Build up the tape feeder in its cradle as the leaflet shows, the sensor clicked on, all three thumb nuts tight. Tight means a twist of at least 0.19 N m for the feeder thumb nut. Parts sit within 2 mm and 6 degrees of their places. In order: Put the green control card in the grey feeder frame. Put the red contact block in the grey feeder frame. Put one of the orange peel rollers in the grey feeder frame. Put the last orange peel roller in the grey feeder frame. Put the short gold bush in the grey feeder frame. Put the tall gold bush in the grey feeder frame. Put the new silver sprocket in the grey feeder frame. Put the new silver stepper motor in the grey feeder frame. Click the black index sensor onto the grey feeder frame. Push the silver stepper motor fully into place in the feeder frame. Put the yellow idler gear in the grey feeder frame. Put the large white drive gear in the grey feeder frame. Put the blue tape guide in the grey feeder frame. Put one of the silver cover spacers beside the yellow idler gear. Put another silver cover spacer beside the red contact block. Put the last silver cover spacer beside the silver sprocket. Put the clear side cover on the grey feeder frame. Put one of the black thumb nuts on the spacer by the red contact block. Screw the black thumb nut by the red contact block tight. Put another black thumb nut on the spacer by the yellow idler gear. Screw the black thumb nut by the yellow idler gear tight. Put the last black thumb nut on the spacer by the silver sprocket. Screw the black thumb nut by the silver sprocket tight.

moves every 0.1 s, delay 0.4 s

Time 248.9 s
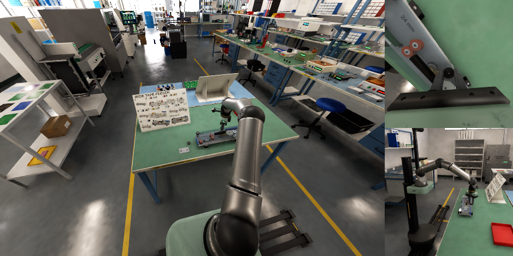C544 R561676431500600500536500593025e560581348

R500500500500551500500
R500500500500552500500
R500500500500552500500
R500500500500551500500
R500500500500551500500
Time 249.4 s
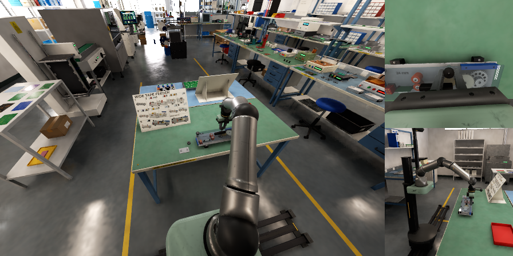C544 R560677431500600500598500520025e553579349

R500500500500552500500
R500500500500552500500
R500500500500551500500
R500500500500552500500
R500500500500552500500
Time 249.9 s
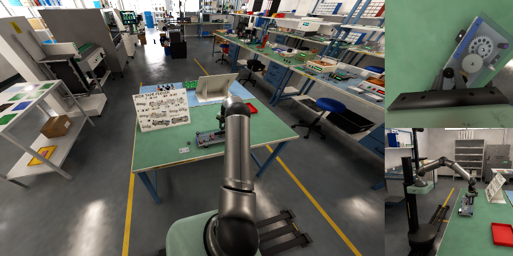C544 R560677431500600500570500428025e546579350

R500500500500551500500e492502501
R500500500500551500500
R500500500500552500500
R500500500500552500500
R500500500500551500500
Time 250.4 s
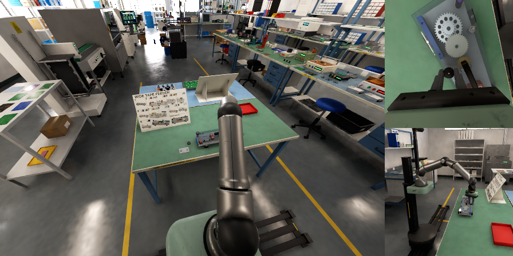C544 R560677431500600500477500403025e539580352

R500500500500550500500
R500500500500539500500
R500500500500526500500
R500500500500514500500
hold
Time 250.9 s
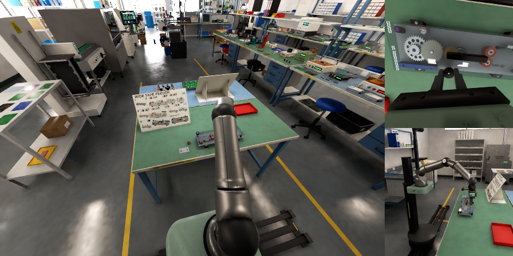C544 R560676431500600500405500467025e533582353

hold
R500500500500492500515
R500500500500482500508
R500500500500467500500
R500500500500454500500
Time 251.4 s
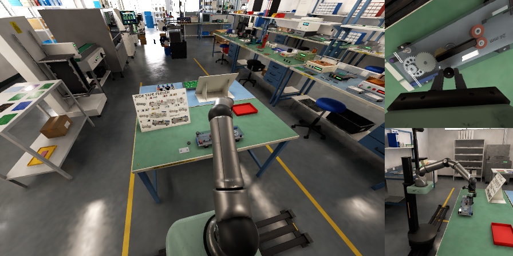C544 R560677431500600500401500511025e531583353

R500500500500449500500
R500500499500449500500
R500500500500449500500
R501500500500448500500
R500500500500448500500
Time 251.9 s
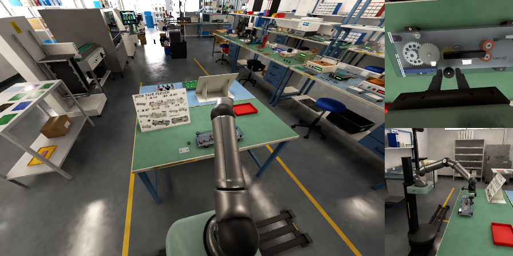C544 R560676431500600500407500463033e534582353

R500500500500449500500
R500500500500449500500
R500500500500448500500
R500500500500448500500
R500500500500449500500
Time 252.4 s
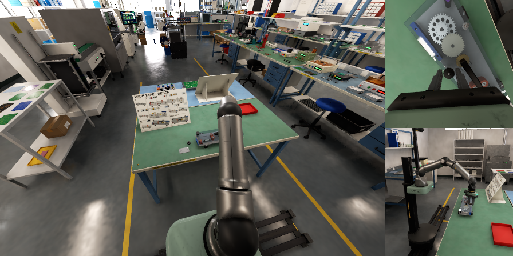C544 R561677431500600500481500402033e540580352

R500500500500449500500
R500500500500448500500
R500500500500448500500
R500500500500449500500
R500500500500449500500
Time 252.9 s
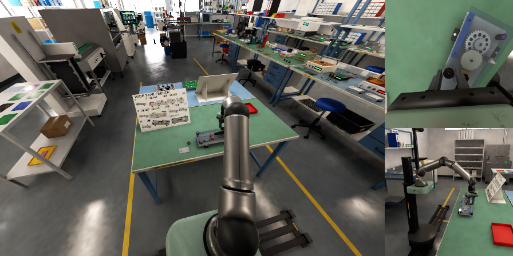C544 R561677431500600500572500431033e546579350

R500500500500448499500
R500500500500448499500
R500500500499449500500e515505497
R501500500499449500500
R500500500500449500500
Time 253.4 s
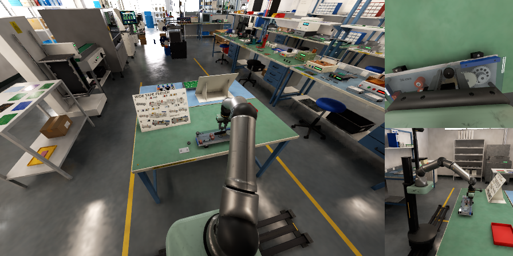C544 R560677431500600500597500524033e553579349

R499500500500449500500
R500500500500448500500
R500500500500448500500
R500500500500449500500
R500500500500449500500
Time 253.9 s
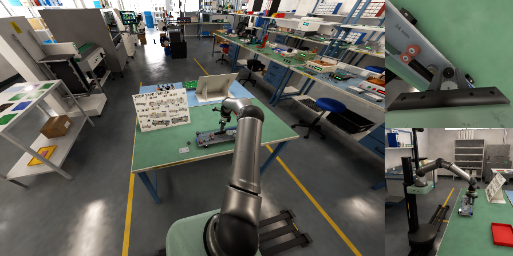C544 R560676431500600500532500595033e560581348

R500500500500451500500
R500500500500461500500
R500501500500475500468
R500500500500494500500
R500500500500513500500
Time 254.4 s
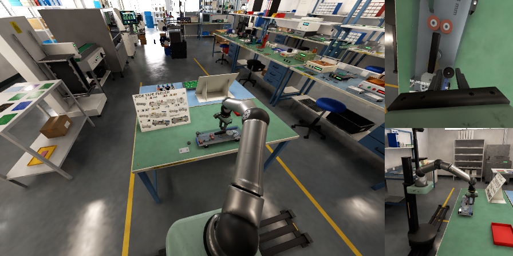C544 R561676431500600500437500578033e565584347

R500500500500532500500
R500500500500546500500
R500500500500551500500
R500500500500551500500e493496501
R500500500500551500500
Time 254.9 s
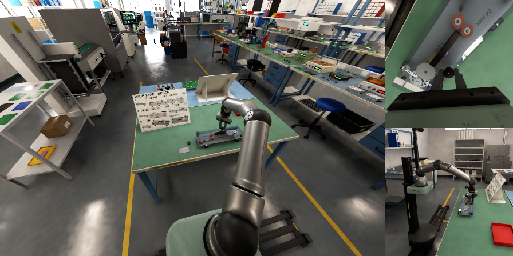C544 R561676431500600500417500555025e567585347

R500500500500552500500
R500500500500552500500
R500500500500552500500
R500500500500551500500
R500500500500551500500
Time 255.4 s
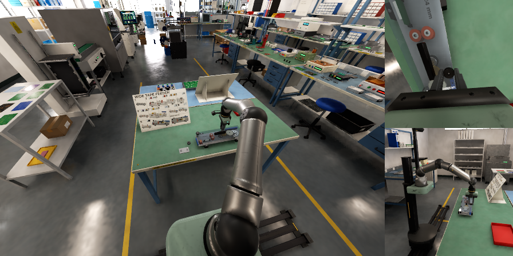C544 R560677431500600500486500599025e562582348

R500500500500552500500
R500500500500552500500
R500500500500551500500
R500500500500551500500
R500500500500552500500
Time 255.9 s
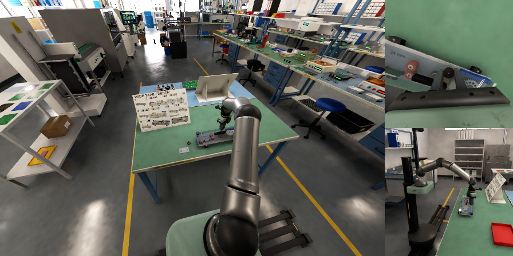C544 R560677431500600500582500557025e556580349

R500500500500552500500
R500500500500551500500
R500500500500551500500
R500500500500552500500
R500500500500552500500
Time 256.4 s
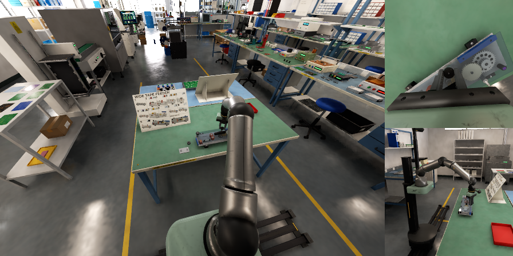C544 R560677431500600501592501461025e549579350

R500500500500551500500
R500500500500551500500e492503502
R500500500500552500500
R500500500500552500500
R500500500500551500500
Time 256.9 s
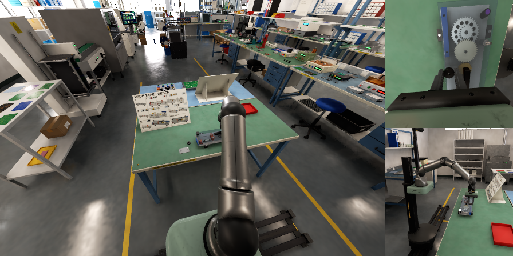C544 R560677431500600501516501401025e542579351

R500500500500552500500
R500500500500552500500
R500500500500549500500
R500500500500539500500
R500500500500526500500
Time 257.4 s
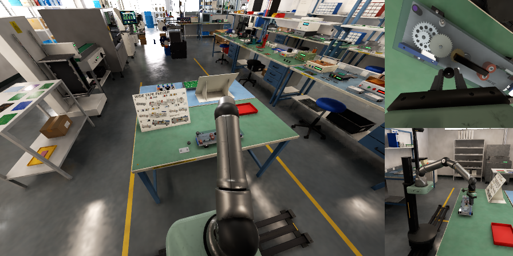C544 R560676431500600501426500433025e536581352

R500500500500513500500
R500500500500504500500
hold
hold
R500500500500492500514
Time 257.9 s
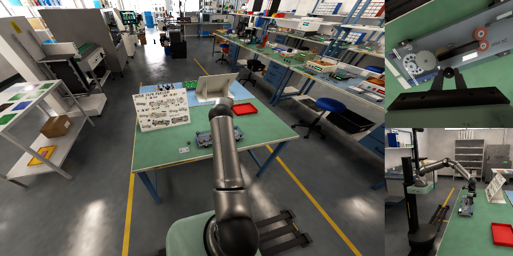C544 R560676431500600501400500507025e531583353

R500500500500482500507
R500500500500468500500
R500500500500455500500
R500500500499449500500
R500500500499448500500
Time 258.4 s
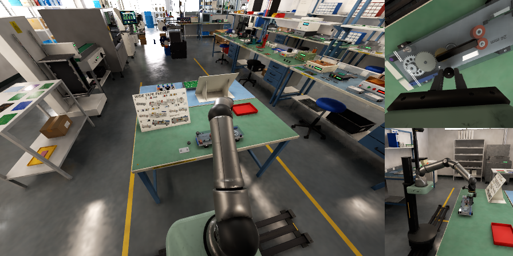C544 R560676431500600501400500509025e531583353

R500500500500449500500
R501500499500449500500
R500500500500448500500
R500500500500448500500
R500500500500449500500
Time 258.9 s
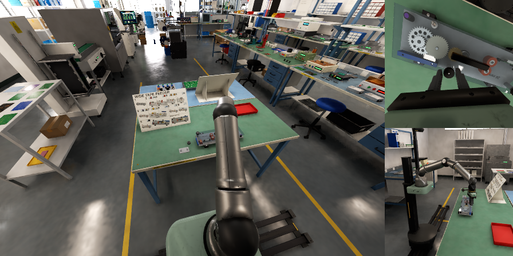C544 R560676431500600500429500430032e536581352

R500500500500449500500
R500500500500448500500
R500500500500448500500
R500500500499449500500
R500500500499449500500
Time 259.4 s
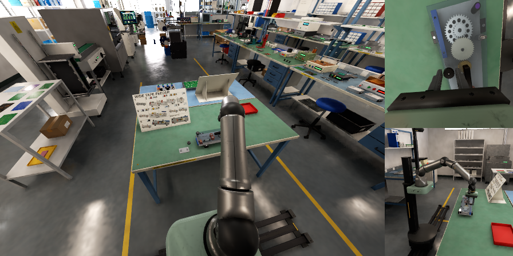C544 R561676431500600500521500402032e542579351

R500500500500448500500
R500500500500448500500
R500500500500449500500
R500500500500449500500
R500500500500449500500e515503498
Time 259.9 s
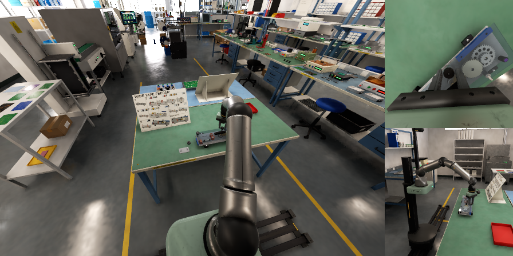C544 R560676431500600500594500465032e549579350

R500500500500448500500
R501500500500448500500
R500500500500449500500
R500500500500449500500
R500500500500448500500
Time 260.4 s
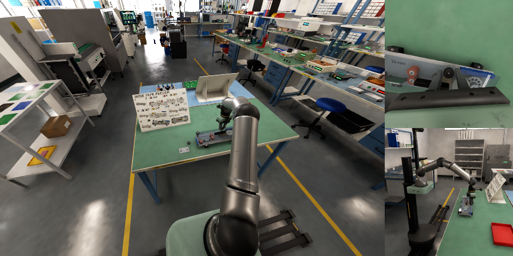C544 R560676431500600500580500560032e556580349

R500501500500448500500
R500501500500449500500
R500500500500449500500
R500499500500450500500
R500500500500461500500
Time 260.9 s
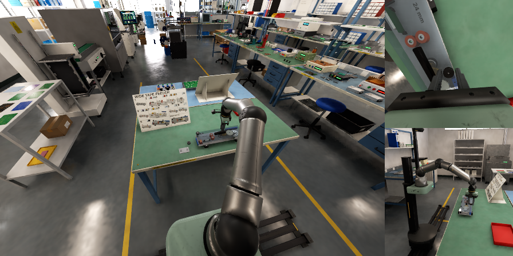C544 R561676431500600500492500600032e562582348

R500501500500475500468
R499500500500494500500
R500500500500513500500
R500500500500532500500
R500500500500546500500e495496500
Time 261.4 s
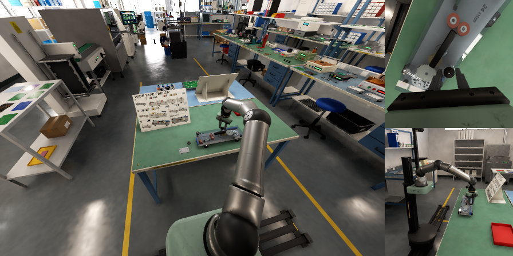C544 R561677431500600500416500554032e567585347

R500500500500551500500
R500500500500552500500
R500500500500552500500
R500500500500552500500
R500500500500552499500
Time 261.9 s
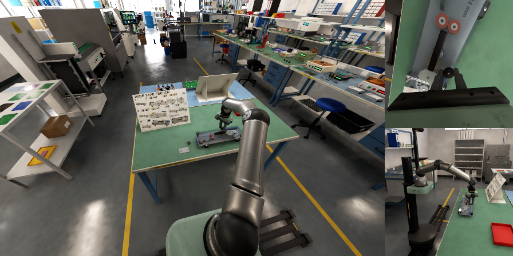C544 R561677431500600500440500580025e566584347

R500500500500551499500
R500500500500551500500
R500500500500552500500
R500500500500552500500
R500500500500552500500
